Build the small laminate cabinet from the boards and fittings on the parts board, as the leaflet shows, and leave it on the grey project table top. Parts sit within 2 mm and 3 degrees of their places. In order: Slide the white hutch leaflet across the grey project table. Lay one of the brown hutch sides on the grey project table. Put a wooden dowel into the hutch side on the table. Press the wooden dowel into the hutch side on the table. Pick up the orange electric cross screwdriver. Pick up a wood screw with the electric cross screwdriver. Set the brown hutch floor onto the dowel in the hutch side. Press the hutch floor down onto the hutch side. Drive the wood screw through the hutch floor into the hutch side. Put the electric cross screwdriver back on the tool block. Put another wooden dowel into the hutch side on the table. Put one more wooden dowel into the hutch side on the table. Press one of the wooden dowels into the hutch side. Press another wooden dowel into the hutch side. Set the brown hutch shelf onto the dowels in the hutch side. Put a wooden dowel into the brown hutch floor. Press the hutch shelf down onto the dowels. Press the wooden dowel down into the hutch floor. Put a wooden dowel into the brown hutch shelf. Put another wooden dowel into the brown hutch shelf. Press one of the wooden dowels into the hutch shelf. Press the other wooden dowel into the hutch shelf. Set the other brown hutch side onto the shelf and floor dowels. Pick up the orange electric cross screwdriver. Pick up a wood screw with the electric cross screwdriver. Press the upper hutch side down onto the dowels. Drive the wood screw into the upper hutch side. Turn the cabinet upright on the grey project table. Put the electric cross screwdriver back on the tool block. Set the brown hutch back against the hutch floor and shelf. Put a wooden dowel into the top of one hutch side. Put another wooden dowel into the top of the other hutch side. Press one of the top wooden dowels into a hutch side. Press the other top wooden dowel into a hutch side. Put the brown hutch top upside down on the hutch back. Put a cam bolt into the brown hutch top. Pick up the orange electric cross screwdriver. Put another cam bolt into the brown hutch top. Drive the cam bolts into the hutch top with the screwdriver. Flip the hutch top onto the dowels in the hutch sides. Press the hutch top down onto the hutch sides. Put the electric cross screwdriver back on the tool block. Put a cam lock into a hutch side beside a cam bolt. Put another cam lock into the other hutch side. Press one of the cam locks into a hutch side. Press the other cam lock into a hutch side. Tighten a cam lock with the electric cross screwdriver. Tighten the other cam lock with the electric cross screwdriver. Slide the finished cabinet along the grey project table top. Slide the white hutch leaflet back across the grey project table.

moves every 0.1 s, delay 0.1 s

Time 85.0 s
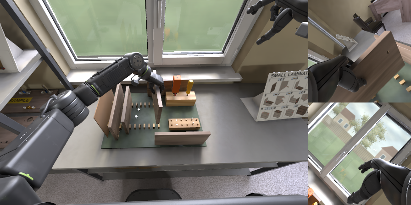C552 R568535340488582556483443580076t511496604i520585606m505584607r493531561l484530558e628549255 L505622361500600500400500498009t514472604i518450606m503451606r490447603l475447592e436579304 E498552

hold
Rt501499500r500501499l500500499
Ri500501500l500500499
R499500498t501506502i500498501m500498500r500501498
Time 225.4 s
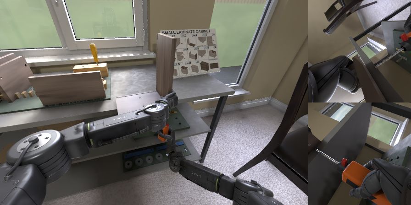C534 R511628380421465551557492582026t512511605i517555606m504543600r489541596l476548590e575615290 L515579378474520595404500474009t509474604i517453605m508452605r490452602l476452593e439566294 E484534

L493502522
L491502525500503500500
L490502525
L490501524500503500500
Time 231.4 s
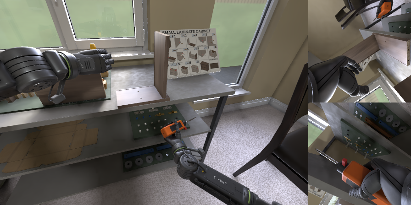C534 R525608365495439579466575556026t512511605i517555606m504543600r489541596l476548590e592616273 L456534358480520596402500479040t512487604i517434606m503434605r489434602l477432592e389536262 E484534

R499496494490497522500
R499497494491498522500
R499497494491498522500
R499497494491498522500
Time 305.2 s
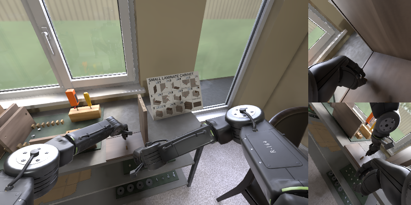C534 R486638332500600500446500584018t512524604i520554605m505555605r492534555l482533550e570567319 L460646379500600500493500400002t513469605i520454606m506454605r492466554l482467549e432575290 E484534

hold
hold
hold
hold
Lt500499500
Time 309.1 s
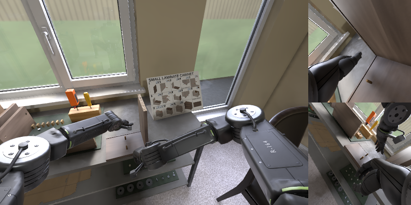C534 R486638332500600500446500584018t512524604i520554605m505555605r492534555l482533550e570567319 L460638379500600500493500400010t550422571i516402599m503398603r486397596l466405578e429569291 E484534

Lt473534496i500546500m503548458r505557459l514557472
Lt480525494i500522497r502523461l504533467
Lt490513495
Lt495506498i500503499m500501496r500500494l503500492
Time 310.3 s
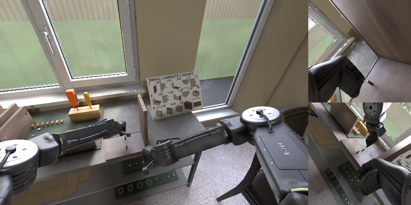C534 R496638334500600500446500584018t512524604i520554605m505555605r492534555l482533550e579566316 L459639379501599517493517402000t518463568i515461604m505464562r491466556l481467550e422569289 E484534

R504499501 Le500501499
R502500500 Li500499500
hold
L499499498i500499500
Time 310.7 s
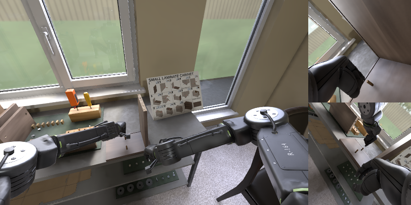C534 R498638335500600500446500584018t512524604i520554605m505555605r492534555l482533550e581565316 L460640379502598520492520402000t518463568i515462604m505464562r491466556l481467550e421570288 E484534

Li499497501
hold
Li500499501
L500501499501500500500i500499500
L500505499i500499500
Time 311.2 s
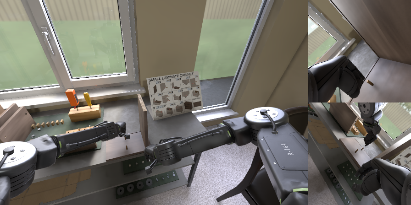C534 R498638335500600500446500584018t512524604i520554605m505555605r492534555l482533550e582566316 L459640379502598520492520402000t518463568i515461604m505464562r491466556l481467550e421570288 E484534

L500508498
L500510498
L500511498
L500511499
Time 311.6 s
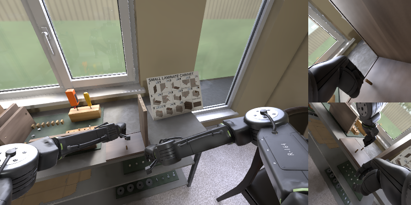C534 R498638335500600500446500584018t512524604i520554605m505555605r492534555l482533550e581566316 L459642379502598520492520402000t518463568i515460604m505464562r491466556l481467550e422572288 E484534

L500511499
L500511498i499497501
L499513498
L499515498
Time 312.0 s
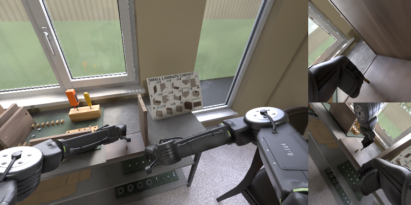C534 R498638335500600500446500584018t512524604i520554605m505555605r492534555l482533550e581566316 L459645379502598521492521403000t518463568i515460604m505464562r491466556l481467550e423574288 E484534

L499515499
hold
L499512498
hold
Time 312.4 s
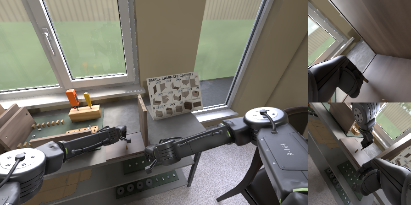C534 R498638336500600500446500584018t512524604i520554605m505555605r492534555l482533550e581566317 L459646380502598521492521403000t518463568i514460604m505464562r491466556l481467550e424576289 E484534

Li500498501
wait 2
L500495498i500500499e498492501
L500480496i500501499e491482501
L504476483i500499500e480479497
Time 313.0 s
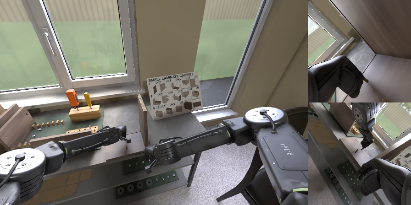C534 R498638336500600500446500584018t512524604i520554605m505555605r492534555l482533550e581566317 L459646380502598521492521403000t518463568i515459605m505464562r491466556l481467550e423576289 E484534

R500498498 L508478468i500500501
L512487458
L511494459
L509498468
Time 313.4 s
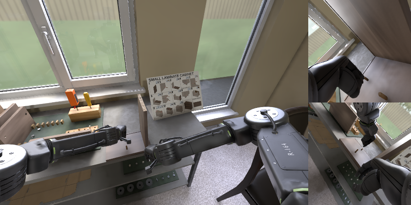C534 R498638335500600500446500584018t512524604i520554605m505555605r492534555l482533550e582565316 L461640371501598521492521403000t518463568i514459605m505464562r491466556l481467550e416570285 E484534

L506500477
L504500486
L502500492
hold
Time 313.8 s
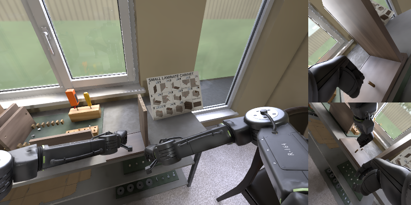C534 R498638335500600500446500584018t512524604i520554605m505555605r492534555l482533550e582565316 L464640363501598521492521402000t518463568i515460605m505464562r491466556l481467550e411571283 E484534

hold
hold
L500499498
hold
L501501498
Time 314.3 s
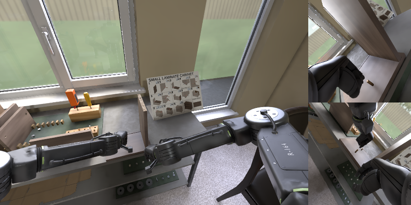C534 R498638335500600500446500584018t512524604i520554605m505555605r492534555l482533550e582566316 L464640362502598520492521402000t518463568i515460605m505464562r491466556l481467550e411571283 E484534

L501505499499500500500e505500503
L501509499
L501510499
L500511499
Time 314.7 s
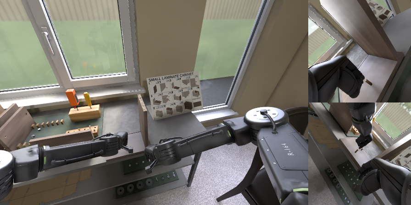C534 R498638335500600500446500584018t512524604i520554605m505555605r492534555l482533550e582565316 L465641362502598520492520402000t518463568i515460605m505464562r491466556l481467550e412571283 E484534

L500511499
L500511499
L500512498
L499513498
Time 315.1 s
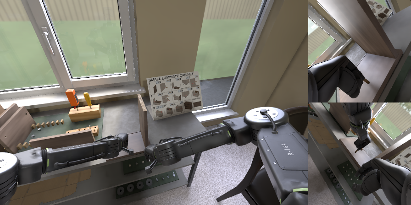C534 R498638335500600500446500584018t512524604i520554605m505555605r492534555l482533550e581566316 L465645362502598520492520402000t518463568i515460605m505464562r491466556l481467550e413573283 E484534

L499515498
L499515499
hold
hold
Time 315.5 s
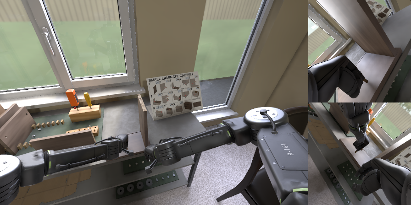C534 R498638336500600500446500584018t512524604i520554605m505555605r492534555l482533550e581566317 L464646363502598521492521402000t518463568i515460605m505464562r491466556l481467550e413575284 E484534

hold
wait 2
E509506
E531521
Li499498500 E558539
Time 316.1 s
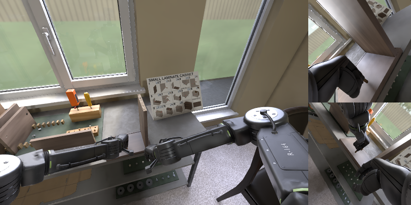C534 R499638336500600500446500584018t512524604i520554605m505555605r492534555l482533550e582566316 L465646363502598521492521403000t518463568i515461604m505464562r491466556l481467550e413575284 E485534

E574550
L499512497 E569546
E546530
Li499495502
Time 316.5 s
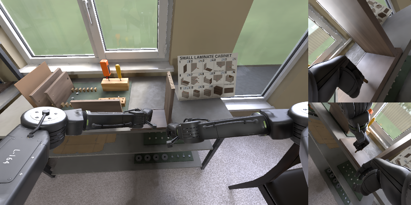C544 R526634335500600500469500595018t512524604i520554605m505555605r492534555l482533550e601562295 L501643370507598520467521408000t518463568i514460604m505464562r491466556l481467550e430572307 E499544

Li500500501
hold
hold
hold
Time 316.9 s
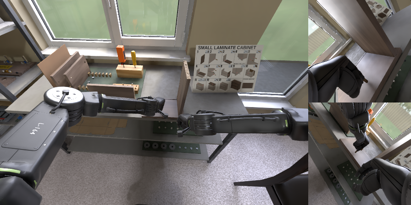C547 R534633333500600500477500597018t512524604i520554605m505555605r492534555l482533550e606561287 L512642370509598519460521411000t518463568i514460605m505464562r491466556l481467550e437571313 E504547

hold
L499499498
L499487498e497489502
L499481499e497484503
L499478499
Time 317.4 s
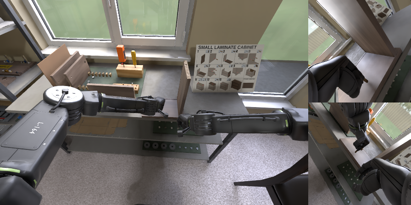C547 R534633333500600500477500597018t512524604i520554605m505555605r492534555l482533550e606561287 L512641369508598518460520410000t518463568i514459605m505464562r491466556l481467550e436570312 E504547

L499483498
Li500501500
L500496499
hold
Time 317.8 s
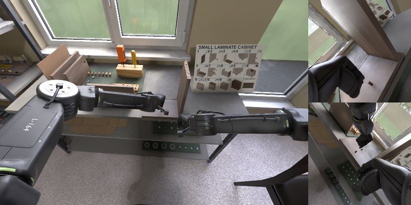C547 R534633332500600500477500597018t512524604i520554605m505555605r492534555l482533550e606561286 L512635369508598518460520411000t518463568i514459605m505464562r491466556l481467550e435565313 E504547

hold
hold
Li500499500
Lt499500507i499492502m500500504
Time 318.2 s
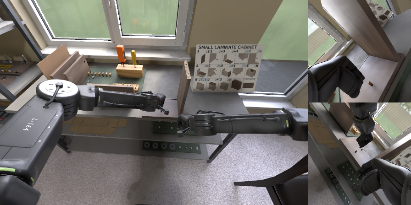C547 R534633332500600500477500597018t512524604i520554605m505555605r492534555l482533550e606561286 L512635369508598518460520410000t518463568i514460604m505464562r491466556l481467550e435565313 E504547

Lt498507525i499476504m499496519r500501511l501501505
Lt496527535i501462502m498477536r499490534l500500522
Lt496543527i503462498m498456537r498465544l497479538
Lt497539511i504474496m499454522r498444531l494450531
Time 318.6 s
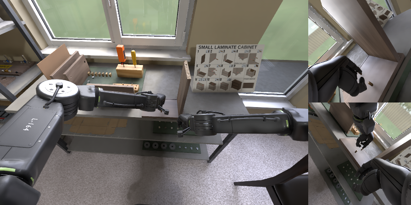C547 R534633332500600500477500597018t512524604i520554605m505555605r492534555l482533550e606561286 L512635369508598518460520410025t515478599i514429608m504452593r491463581l482470566e435565312 E504547

Lt499523500m500469506r499459512l495448512
Lt499509498m500486500r500477500l499469498
Lm500495499r500492499l501489496
Ll500495497
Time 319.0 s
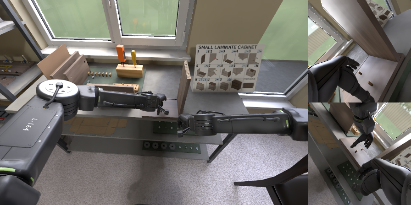C547 R534633332500600500477500597018t512524604i520554605m505555605r492534555l482533550e606561286 L512635369508598518460520410081t513510604i517411604m503411606r489413603l476416588e435565313 E504547

L498496499500499500500t500498500i500506501m500502499r500502499l500501501
L490480499498495500500t500492501i500511501m500508500r500508500l500506503
L481462499495491501500t500487501i500514501m500512500r500511500l500510504
L475447499493487502500t500486500i500512500m500512500r500512500l500509503e483460500
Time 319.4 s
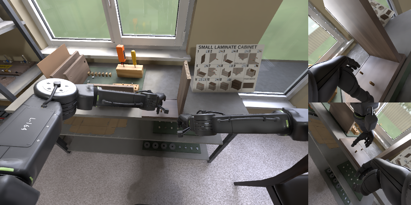C547 R534633332500600500477500597018t512524604i520554605m505555605r492534555l482533550e606561286 L510632369507598517462519409074t513505604i517420605m503416605r489417602l477418589e434564312 E504547

Re498497502 L472441498491486502500t500488500i500512500m500512500r500511500l500509502e484457497
L471440498491486503500t500494500i500504500m500512500r500511500l500507501e484456496
L472440498491486503500t500493500i500505500m500505500r500505500l500506500e485459494
L474446498492487503500t500499500i501500500r500504500e489465494
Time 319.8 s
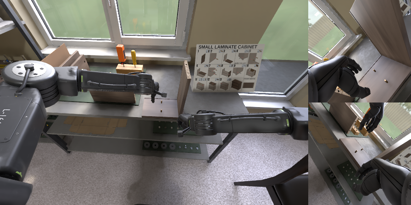C547 R535633332500600500477500597018t512524604i520554605m505555605r492534555l482533550e606560286 L501613368503600509477510403047t513491604i517431605m503432605r489431602l477430592e428551312 E504547

L478452498493489502500t500494500i500503500m500499500
L483463498494492501500t500499500m500502500
L487474498496494501500t500498500m500501500
L492484499497496501500t500493499i500504499m500503499
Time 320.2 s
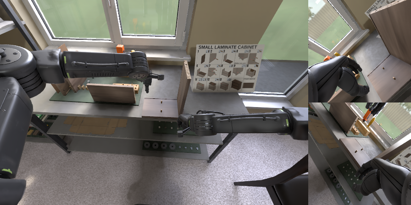C547 R535633332500600500477500597018t512524604i520554605m505555605r492534555l482533550e606560286 L494598368501600502489502401041t513487604i517434605m503432605r489433602l477433592e424541310 E504547

L496491499t500499500i501500500m500502500
Lt500501500i500499500
hold
hold
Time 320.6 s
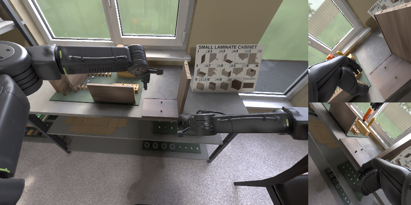C547 R535633332500600500477500597018t512524604i520554605m505555605r492534555l482533550e606560286 L493595368500600500491500400038t513486604i518435605m503434605r489433602l477433592e424539309 E504547

hold
hold
hold
L500500500
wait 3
B500501500
B503507500
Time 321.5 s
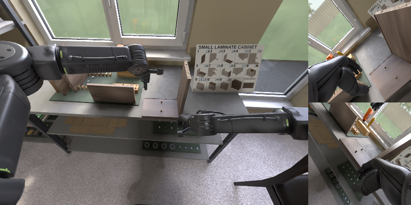C547 R535633332500600500477500597018t512524604i520554605m505555605r492534555l482533550e606560286 L493595368500600500491500400039t513486604i517435605m503435605r489433602l477433592e424539309 E504547

B507518500
B512531500
L494501501 B516543501
B520552501
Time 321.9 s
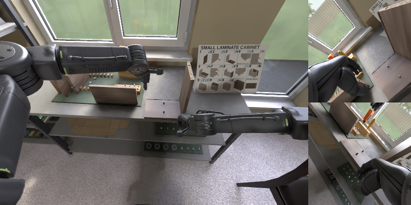C547 R533633333500600500477499597018t512524604i520554605m505555605r492534555l482533550e604560287 L492595368500600500491500400039t513486604i517435605m503435605r489433602l477433592e422539310 E504547

B522557501
B523560500
B522559500
B521556501
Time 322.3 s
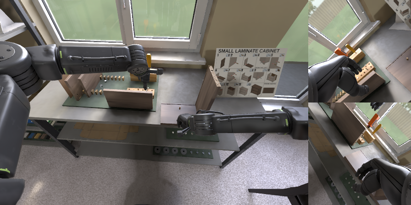C547 R535633332500600500477500597018t512524604i520554605m505555605r492534555l482533550e606560286 L493596368500600500491500400039t513486604i517435605m503435605r489433602l477433592e424539309 E504547

B518549501
B515539501
B510526500
B505513500
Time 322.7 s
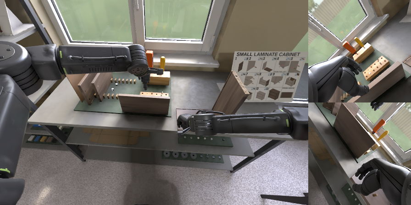C548 R535633332501600500477500597018t512524604i520554605m505555605r492534555l482533550e608560286 L493596368501600500491500400039t513486604i517435605m503435605r489433602l477433592e425539309 E504547

hold
hold
hold
hold
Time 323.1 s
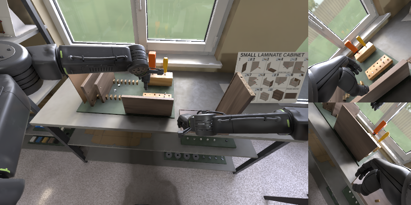C547 R535633332500600500477500597018t512524604i520554605m505555605r492534555l482533550e606560286 L493595368500600500491500400039t513486604i517435605m503435605r489433602l477433592e424539310 E504547

L497512500
L498522500
L499529499
L499527499
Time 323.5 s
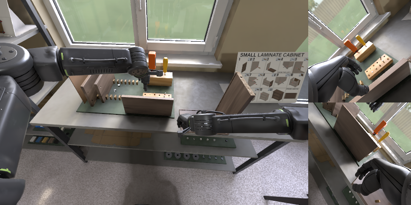C547 R535633332500600500477500597018t512524604i520554605m505555605r492534555l482533550e606560286 L493598368500600500491500400039t513486604i517435605m503435605r489433602l477433592e424540310 E504547

L499521499
L499515499
L499509499
hold
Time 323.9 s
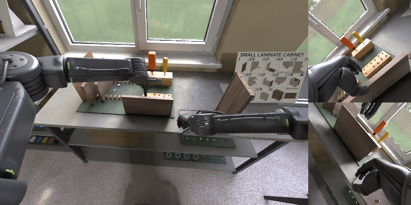C547 R535633332500600500477500597018t512524604i520554605m505555605r492534555l482533550e606560286 L492606368500600500491500400039t513486604i517435605m503435605r489433602l477433592e424545310 E504547

hold
hold
hold
L500510499
L500520498e504509502
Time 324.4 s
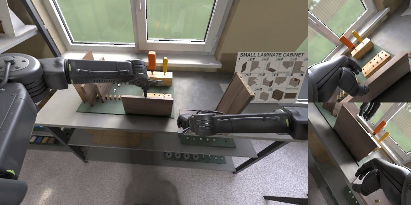C547 R535633332500600500477500597018t512524604i520554605m505555605r492534555l482533550e606560286 L492608368500600500491500400039t513486604i517435605m503435605r489433602l477433592e424545310 E504547

L500529498e506514503
L500531498501500500500e504516502
L500531499e505517503
L500531499e504517501
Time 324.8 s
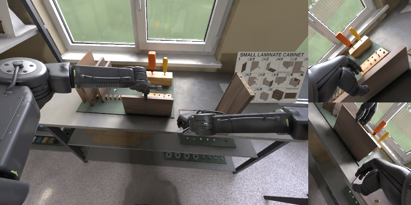C547 R534633332500600500477500597018t512524604i520554605m505555605r492534555l482533550e606560286 L492615368500600500491500400039t513486604i517435605m503435605r489433602l477433592e425549311 E504547

L500528499e506516502
L500524498
L500518499
L499513499
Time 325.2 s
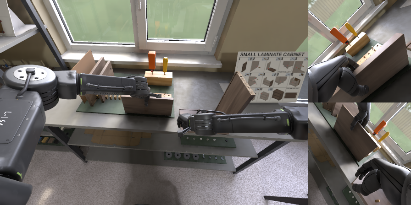C547 R535633332500600500477500597018t512524604i520554605m505555605r492534555l482533550e606559286 L493624368500600500491500400039t513486604i517435605m503435605r489433602l477433592e427554312 E504547

L499508499
hold
hold
hold
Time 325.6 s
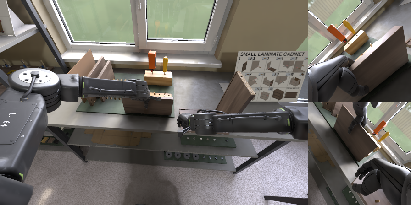C547 R535632332500600500477500597018t512524604i520554605m505555605r492534555l482533550e606559286 L492628368500600500491500400039t513486604i517435605m503435605r489433602l477433592e427556312 E504547

Lt500498500i500503500m500503500r500503500l500504500
Lt500496500i500505500m500505500r500505500l500506500
Lt500496500i500505500m500505500r500505500l500506500
Lt500496500i500505500m500505500r500506500l500506500
Lt500496500i500505500m500505500r500506500l500505500
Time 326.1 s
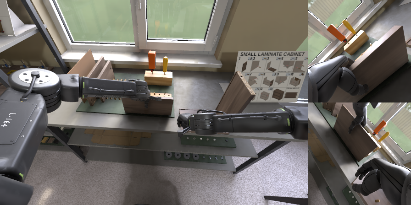C547 R535632332500600500477500597018t512524604i520554605m505555605r492534555l482533550e606559286 L492628368500600500491500400032t513483604i517439605m503439605r489438602l477438592e427556312 E504547

Li500505500m500505500r500506500l500505500
Lt500496500i500505500m500505500r500506500l500505500
Lt500496500i500505500m500505500r500506500l500505500
Lt500496500i500505500m500505500r500506500l500505500
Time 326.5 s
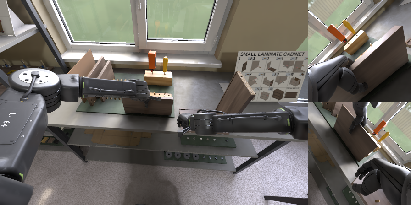C547 R534632332500600500477500597018t512524604i520554605m505555605r492534555l482533550e606559286 L492628368500600500491500400022t513479604i517445605m503445605r489445603l476445592e427556312 E504547

Lt500496500i500505500m500505500r500506500l500505500
Lt500496500i500505500m500505500r500506499l501505500
Lt500501500i500505500m500506500r500501499l501505500
Lt501489497i500505498m500503498r501503499l500504500
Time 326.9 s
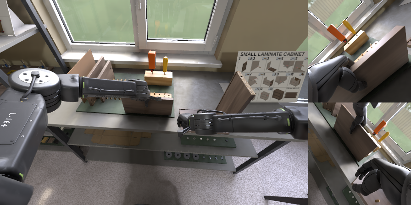C547 R534632332500600500477500597018t512524604i520554605m505555605r492534555l482533550e606559286 L492628368500600500491500400014t513477605i517451606m503451606r489451603l477451592e427556312 E504547

Lt504467486i499514493m501507496r501504498
Lt507452470i499522487m501511493r501506498l501502499
Lt508450463i499526484m501513492r501507497l502504499
Li499528484m501515492
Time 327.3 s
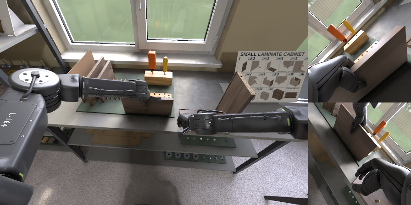C547 R535632332500600500477500597018t512524604i520554605m505555605r492534555l482533550e606559286 L492628368500600500491500400010t513475604i517452605m504452605r490453602l477454592e427556312 E504547

Lt507452464i499529483m500516492r501508497l501503499
Ll501504499
L500499499t506454465i498531481
L500499499500500500500
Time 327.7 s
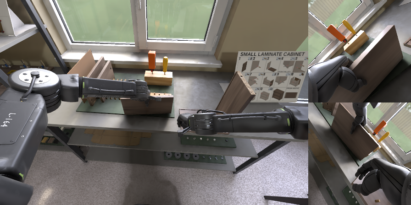C547 R535632332500600500477500597018t512524604i520554605m505555605r492534555l482533550e606559286 L492628368500600500491500400009t515473604i517451606m504452605r490454602l477455592e427556312 E504547

hold
hold
Lr500490500l498489501
Lr501489499l499485501
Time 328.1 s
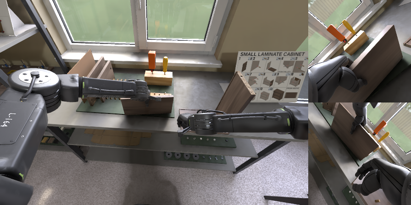C547 R535632332500600500477500597018t512524604i520554605m505555605r492534555l482533550e606559286 L492628368500600500491500400009t516473604i518451606m504452605r490454602l477456592e427556312 E504547

Lr502489498l499484501
Lm500516490r500496500l499497500
Lr499502501l499505500
Lr499504501l499507500
